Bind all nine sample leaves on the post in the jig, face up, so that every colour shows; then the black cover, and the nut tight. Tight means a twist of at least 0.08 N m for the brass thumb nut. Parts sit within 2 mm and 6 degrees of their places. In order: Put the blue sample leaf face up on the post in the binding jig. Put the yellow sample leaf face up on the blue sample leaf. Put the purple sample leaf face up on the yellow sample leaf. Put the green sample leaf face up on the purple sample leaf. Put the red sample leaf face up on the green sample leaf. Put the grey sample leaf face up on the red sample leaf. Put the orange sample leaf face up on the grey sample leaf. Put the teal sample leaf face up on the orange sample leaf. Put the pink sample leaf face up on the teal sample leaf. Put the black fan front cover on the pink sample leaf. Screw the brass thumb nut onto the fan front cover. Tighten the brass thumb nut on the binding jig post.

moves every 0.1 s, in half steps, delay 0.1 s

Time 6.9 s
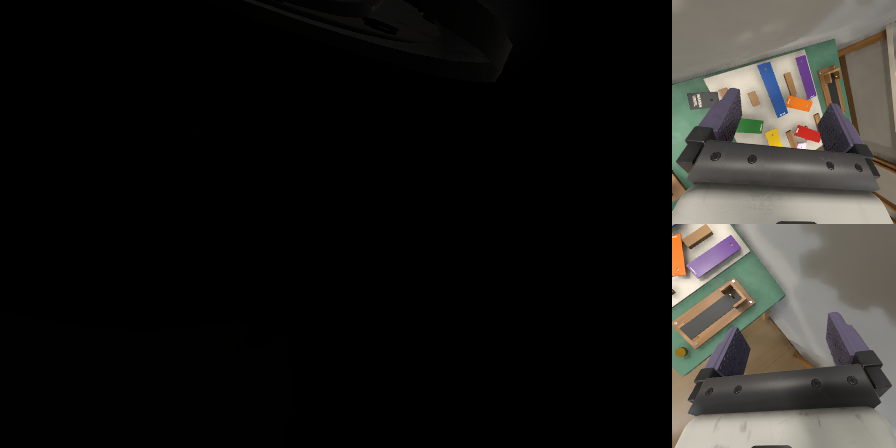C525 R548557356537575555593471477094e494503260 L516556461557573462478470407094e442556535

hold
L501500490500502500500
L501500473500508500500
L503500446500514500500
L505500423501520502500
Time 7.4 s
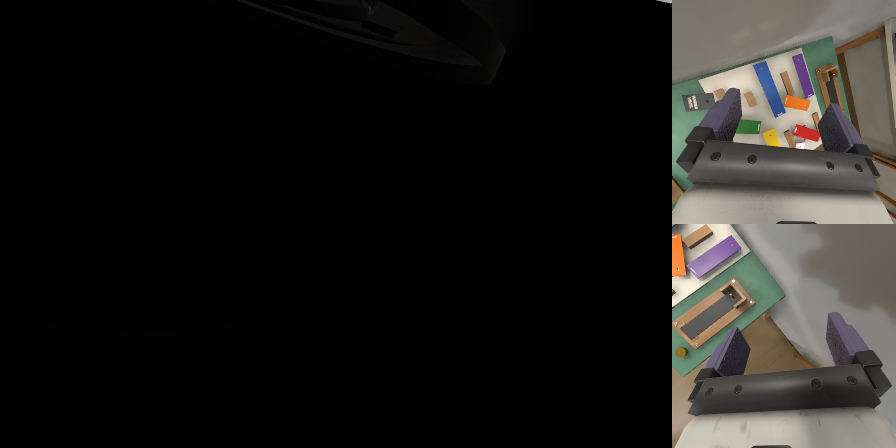C525 R548557356537575555593471477094e494503260 L516556456555573460473470409094e446558533

L505500409500524500500
L505500406500524500500e575532439
L502500422500520500500
L501498442500514500500
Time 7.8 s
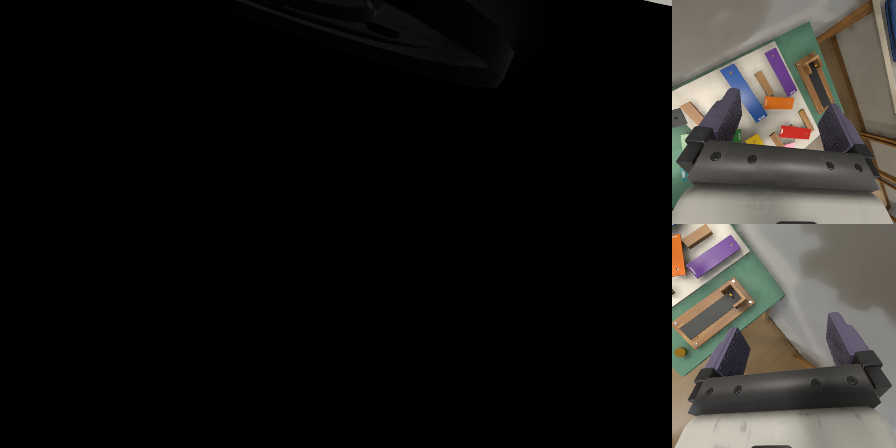C525 R548557355537575555593471477094e494503260 L517556436547574451458470414094e461564522

L501500468500508500500
hold
hold
hold
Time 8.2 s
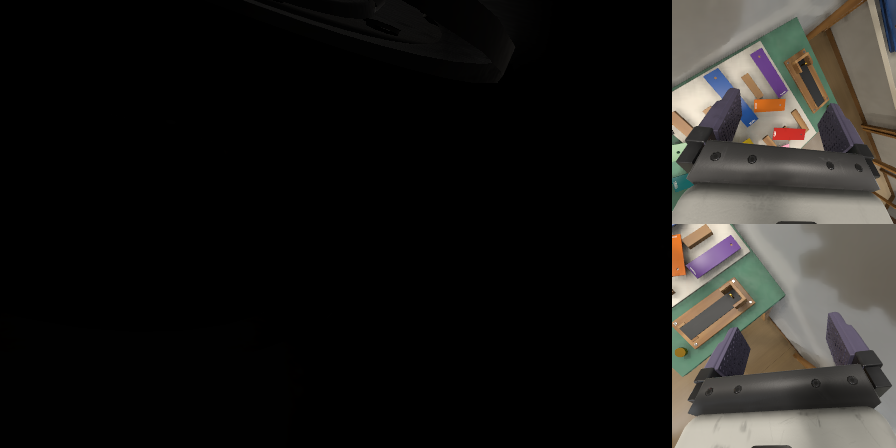C525 R548557356537575555593471477094e494503260 L517556434546574450456470415094e464564519

R500496500 L500496500
R500486500e500486500 L500486500e497488499
R500472500e500472500 L500472500e497474499
R500460500e500460500 L500460500e496460501
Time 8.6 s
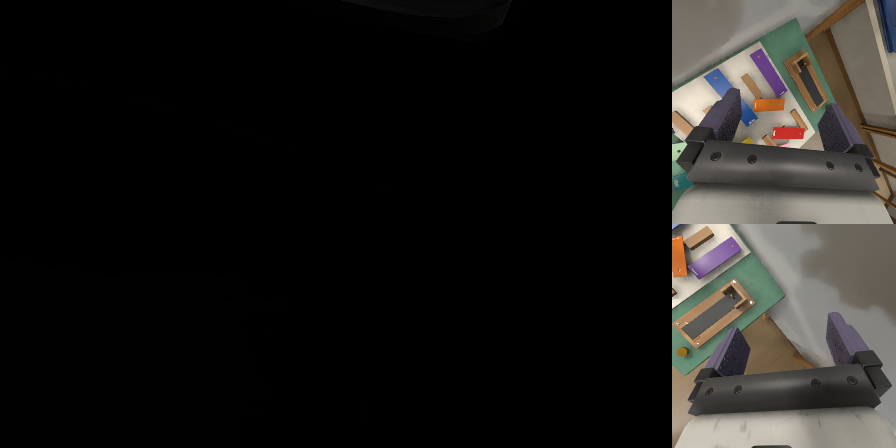C525 R548554356537575555593471477094e494500260 L517553434546574450456470415094e464562519

R500452500e500452500 L500452500e501454502
R500440500e500442500 L500440500e508448502
R500446500e500446500 L500446500e506450501
R502450499e500450500 L502450499e503452501
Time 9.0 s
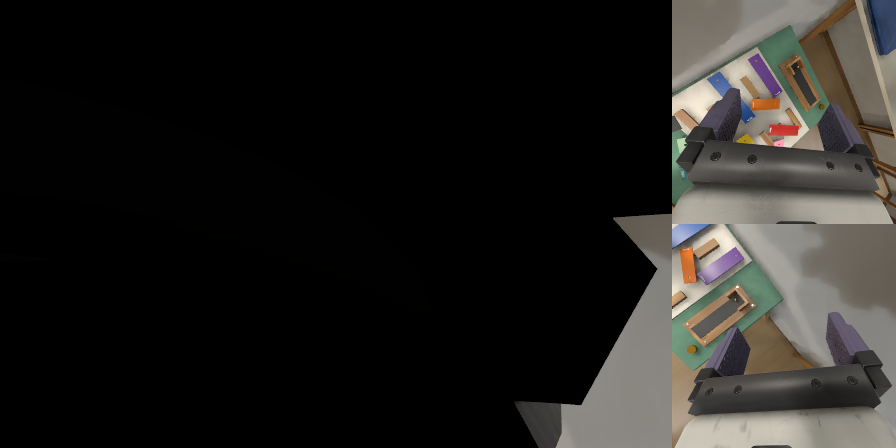C525 R548542356537575555593471477094e494489260 L517542434546574450456470415094e465551519

R500456500e500456500 L500456500e498456501
R500456500e500456500 L500456500e498456501
R500458500e500458500 L500458500e497458502
R500456500e500456500 L500456500e498456501
